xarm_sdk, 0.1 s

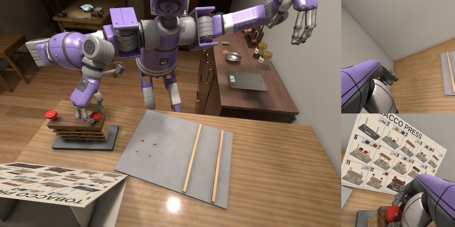R 409 -360 982, 0 0 -100, 64 -77 0, 29, tips 16 24 125, 25 68 126, 6 68 125, -10 43 56. L 419 300 1215, 0 0 -100, -100 0 0, 96, tips 15 12 123, 21 -106 124, 4 -106 125, -13 -107 122. Base. Camera 837 -227 1438, -61 22 -76, 29 96 4
right.set_servo_cartesian([408.6, -359.5, 982.1, 179.7, -0.1, 39.9])
right.set_gripper_position(257)
right.move_thumb(15.5, 24.1, 124.6)
right.move_index(24.9, 68.1, 125.7)
right.move_middle(5.8, 68.2, 125.3)
right.move_ring(-9.9, 42.7, 56.0)
left.set_servo_cartesian([419.0, 300.2, 1214.8, -180.0, 0.0, -89.9])
left.set_gripper_position(850)
left.move_thumb(15.1, 12.0, 123.1)
left.move_index(21.1, -105.7, 124.2)
left.move_middle(4.0, -106.2, 125.3)
left.move_ring(-12.5, -106.9, 121.5)
base.move(0.0, 0.0, 0.0)

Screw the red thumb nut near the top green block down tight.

right.set_servo_cartesian([408.7, -359.3, 982.9, 180.2, 0.0, 45.7])
right.set_gripper_position(292)
right.move_thumb(15.0, 21.1, 124.6)
right.move_index(23.8, 71.6, 125.7)
right.move_middle(6.3, 72.7, 125.3)
right.move_ring(-9.9, 42.2, 56.9)
left.set_servo_cartesian([419.0, 300.1, 1214.9, -180.0, 0.0, -89.9])
base.move(0.0, 0.1, 0.0)
